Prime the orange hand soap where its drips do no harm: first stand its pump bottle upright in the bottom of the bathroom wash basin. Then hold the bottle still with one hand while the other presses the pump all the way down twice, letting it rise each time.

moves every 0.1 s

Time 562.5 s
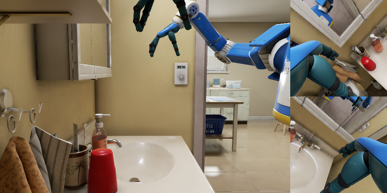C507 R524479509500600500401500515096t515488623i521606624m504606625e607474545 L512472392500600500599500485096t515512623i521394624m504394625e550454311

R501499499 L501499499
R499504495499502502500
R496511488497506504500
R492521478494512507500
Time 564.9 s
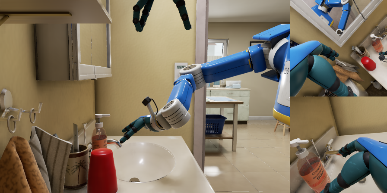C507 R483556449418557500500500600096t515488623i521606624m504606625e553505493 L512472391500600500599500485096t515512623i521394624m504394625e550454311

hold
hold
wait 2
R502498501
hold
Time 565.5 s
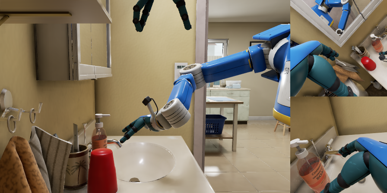C507 R483556449418557500500500600096t515488623i521606624m504606625e553505493 L512472391500600500599500485096t515512623i521394624m504394625e550454311

hold
hold
R492501501e497496495 Lt500499500
R482503501e493489488 Lt500492502i500505501m500503500
R473505500t500507502i500496501m500497500e490485481 Lt500496501i500504501m500505500
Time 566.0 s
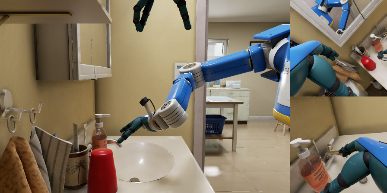C507 R479557449418557500500500600096t515488623i521606624m504606625e552503491 L512472391500600500599500485096t515510624i521395625m504394625e550454311

R470506500t500504501m500495500e489482477 Lt500494501i500507501m500505500
R468507501t500509503i500494502e490485474 Lm500505500
R469505501t500520503i500487503m500491500e491487472 Lt500495501m500502500
R474504500t500503501i500497501m500499500e494491475 Lt500482502i500511502m500506501
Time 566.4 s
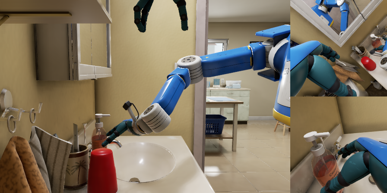C507 R466560449418557500500500600087t515498626i521598626m504601625e548496481 L512472391500600500599500485088t515504625i521402626m504400625e550454311

R481503501t500509501i500493501m500497500e496495480 Lt500496500i500502500m500502500
R490501501t500490498i500505498m500501500e498498488 Lt500483501i500511501m500507500
R497499501t500501500i500501500m500497500 Lt500507498i500497498m500502499
Rt500509501i500496501m500494500 Lt500494500i500504500m500505500
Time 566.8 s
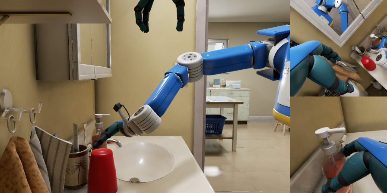C507 R460561449418557500500500600083t515499626i521597626m504598625e547494476 L512472391500600500599500485068t515491626i521411627m504406625e550454311

Rt500498498i500499499m500495500 Lt500506498i500498499m500504500
Ri500501498m500495500 Lt500501499i500503499m500505500
Rt500488498i500509498m500495500 Lt500501499i500502499m500505500
Rt500492499m500495500 Lt500498500i500504500m500505500
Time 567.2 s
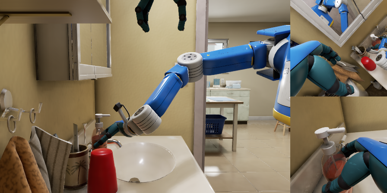C507 R460561449418557500500500600082t515498625i521597626m504592625e547495476 L512472391500600500599500485069t515495624i521412625m504411625e550454311

Rm500495500 Lt500488500i500507501m500504500
Rt500509501i500494501m500498500 Lt500499500i500502500m500501500
Rt501526501i499482502m500493499 Lt500490500i500507500m500504500
Rt502542499i499472502m500488499 Lt500504500i500498500m499500500
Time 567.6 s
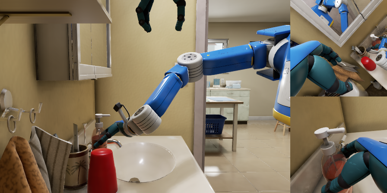C507 R460561449418557500500500600074t515503626i521595627m504589625e547495476 L512472391500600500599500485059t515489625i521416625m504414625e550454311

Rt502540496i499475500m500486498 Lm500499500
Rt502536493i500478498m500483497 Li500496500m500498500
Rt502535493
hold
Ri499480499
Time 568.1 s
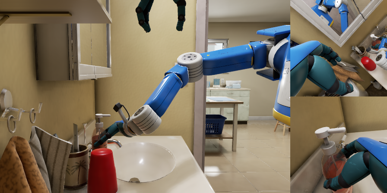C507 R460561449418557500500500600064t516509626i521587627m504588625e547495476 L512472391500600500599500485063t515492625i521414626m504414625e550454311

hold
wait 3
L502498502
L503498502
hold
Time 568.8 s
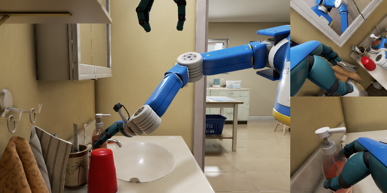C507 R460561449418557500500500600064t515509626i520587627m504588625e547495476 L512471391500600500599500485063t515492625i521414626m504414625e550454311

hold
hold
R505490501 L501505509500503500500t500498500i500501500m500501500
R510482501 L500513518500507500500t500488500i500507500m500504500
R524480501 L499524530500511500500t500495500i500504500m500505500
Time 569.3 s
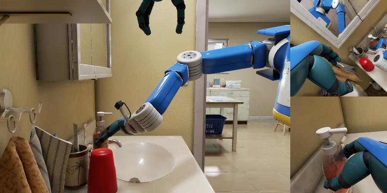C507 R462558449418557500500500600064t515509626i520587627m503588625e547492478 L512474394500600500598500480059t515489625i521416626m504415625e549455312

R539485502 L498530538500514501500t500496500i500504500m500505500
R550490504e502483520 L498534544500516501500t500499500i500504500m500505500
R551493510e502479516 L498536545500517500500t500495499m500501499
R547499521t501535494e503478517 L498536545500518500500t501482497i500512498m500505499
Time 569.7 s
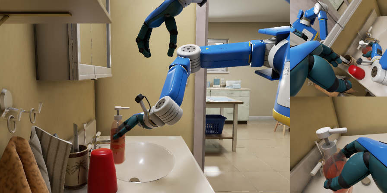C507 R479554450418557500500500600064t515509626i520587627m503588625e548484486 L510488411500600500592500460048t515484625i521422626m504421625e541462321

R542504533500501500500e506480522 L498536544501517500500t500496500i500506500m500505500
R538512541e508491526 L497537544501517500500t500498501i500504500m500504501
R533517543 L497536545501517501500t499501501i500503501m500504501
R531524542 L497537544500517501500m500505500
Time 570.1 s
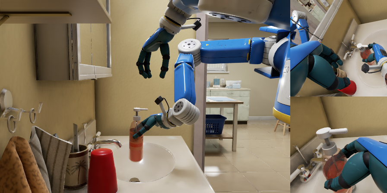C507 R494559465418557500500500600064t514509626i520587627m503588625e551480496 L509503429500600500579500439036t515477625i521428625m504425625e534470332

R529529538 L497537544500517500500t500496500i500505500m500505500
R522533529500501500500 L496536544501518500500t500496500i500504500m500505500
R515537519 L496536543501517500500t500496500i500505500m500505500
R508537508 L496537543501516501500t500496500i500504500m500505500
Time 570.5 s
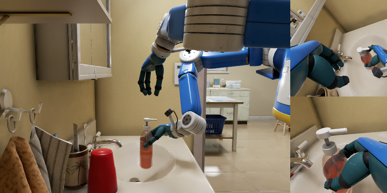C507 R503573477418557501501500600064t514509626i520587627m503588625e554487503 L507518447501600499562499421025t515473624i521434626m504431625e530481345

R504536502 L496537542501515501500t500496500i500506500m500505500
R502529500 L497537542501513501500t500496500i500506500m500505500
R502521500 L497535542501511500500t500496500i500506500m500505500
R502510499 L497534541501510500500t500496500i500506500m500505500
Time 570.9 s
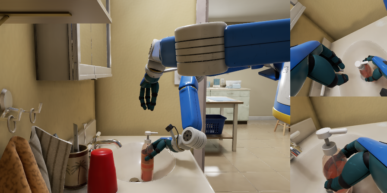C507 R504586478418557501501500600064t514509626i520587627m503588625e555498501 L505534465501600500546499411014t515469624i521441626m504437625e529490361

R502502499 L497531538500508501500t500495500i500506500m500505500
L498524529500506501500t500495500i500506500m500505500
L499515519501504501500t500495500i500506500m500506500
L499507508t500495500m500506500
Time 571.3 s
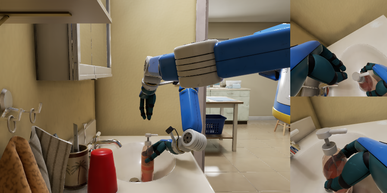C507 R504587478418557501501500600064t514509626i520587627m503588625e555498500 L504545478500600499537499407003t515463625i521447626m504444626e531495374

Rt504535494 Lt500495500m500506500
Lt500495500
Lt501488496i499507497m500504498
Lt500495498i500502499m500501499
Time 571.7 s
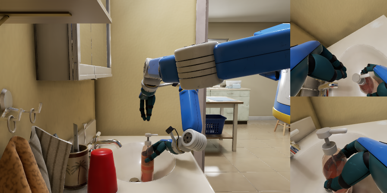C507 R504587478418557501501500600064t515509626i520587627m503588625e555498500 L504545479500600500536500407000t515460625i521450625m504450625e532496375

Lt500497498
Lt501496499
R501498498 L501498497
L501498496
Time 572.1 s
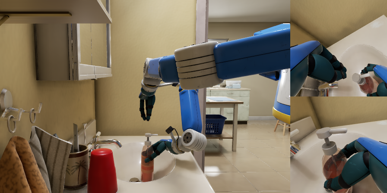C507 R504587478418557501501500600064t515509626i520587627m503588625e555498500 L503545478500600500537500407000t514461625i521452625m504450625e532496375

Lt501496499i500499500
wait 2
Lt501497498
hold
Lt501496498
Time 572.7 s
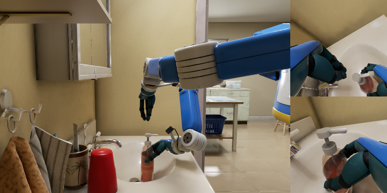C507 R504587478418557501501500600064t515509626i520587627m503588625e555498500 L503545478500600500537500407000t514461624i521452625m504450625e532496374

Lt501495499
hold
R501500499
R500503499 Li501499500
R500505498
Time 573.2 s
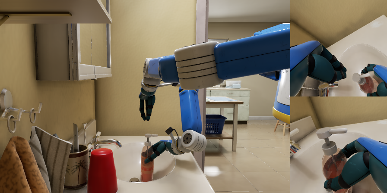C507 R504588478418557501501500600064t515509626i520587627m503588625e555499500 L504545478500600500537500407000t514461625i521452625m504450625e532496374

R501504498
R501503499 Lt500496498
R501503500
R501504499 Lm500501500
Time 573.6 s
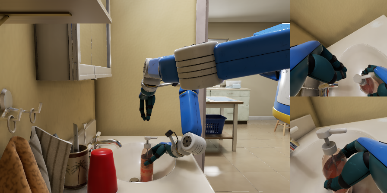C507 R503590478418557501501500600064t515509626i520587627m504588625e555501499 L503545478500600500537500407000t514461624i522452625m504450625e532496374

R502505499
R502497499
Li500498500
Rt500535494m501484498 Li500498500
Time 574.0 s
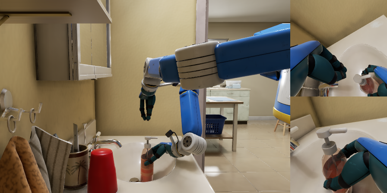C507 R504590477418557501501500600064t516509626i520587627m504588625e555501499 L504545478500600500537500407000t514461624i522452625m504450625e532496374

hold
hold
hold
R502499499
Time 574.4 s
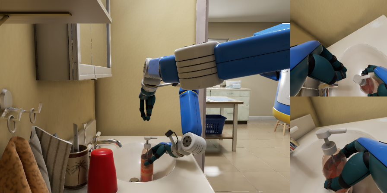C507 R504590478418557501501500600064t514509626i520587627m504588625e555501499 L504545478500600500537500407000t514461624i521452625m504450625e532496374

R501500499
hold
hold
R502500500
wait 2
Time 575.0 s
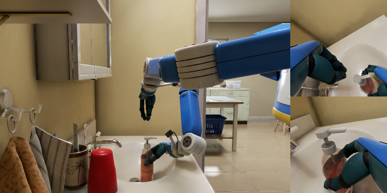C507 R504590478418557501501500600064t515509626i521587627m505588625e555501499 L504545478500600500537500407000t514461624i521452625m504450625e532496374

L501510499t501497499
L501521499
L502531499
L501533499
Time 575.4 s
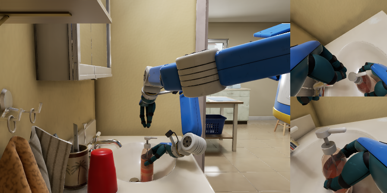C507 R504590478418557501501500600064t515509626i521587627m505588625e555501499 L504554478500600500537500407000t514461624i521452625m504450625e533500375

L501531498
L501524499
L501519499
L501515499
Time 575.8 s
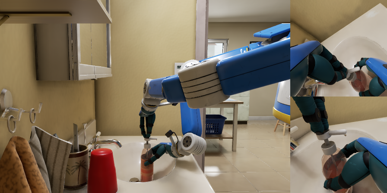C507 R504590478418557501501500600064t515509626i521587627m505588625e555501499 L504564478500600500536500407000t514461624i521452625m504451624e534506375

L501514499
L501513499t502482493i499511495m500503498
L501510498t505468484i497520489m501508496
Lt506460477i496524485m501510494
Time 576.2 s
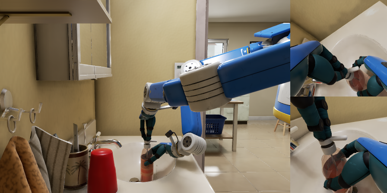C507 R504590478418557501501500600064t515509626i521587627m505588625e555501499 L504567478500600501537501407000t512460623i522458623m505453623e535508376

Lt507461478i495519488
Li497519488
R502499499 Lt509463479i497519488
L500507500m502508496
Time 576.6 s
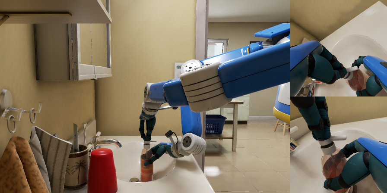C507 R504590478418557501501500600064t515509626i521587627m505589625e555501499 L504567477500600500537501407000t511458623i520458622m503453622e535508376

Rt502535494m500483498 L500509500t509463479i497520487
L500510500
hold
hold
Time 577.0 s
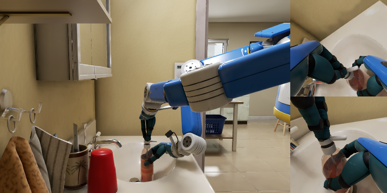C507 R504590478418557501501500600064t515509626i521587627m504589625e555501499 L504567478499600501537501407000t512458623i520459622m507452622e535508376

L501503500
L501495500
L500486500e496490498
L501480500
